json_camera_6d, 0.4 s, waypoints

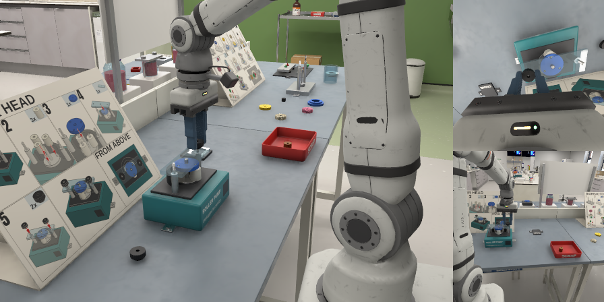R -64 -22 943, 1 92 39, -48 35 -80, 27. Camera 484, -1 -92 -39
{"arm": {"position": [-0.064, -0.022, 0.943], "rotation": [0.875, 0.182, -0.449, -0.485, 0.349, -0.802], "gripper": 0.027}}

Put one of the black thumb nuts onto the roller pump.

{"arm": {"position": [-0.064, -0.022, 0.945], "rotation": [0.879, 0.179, -0.442, -0.477, 0.351, -0.806], "gripper": 0.042}}
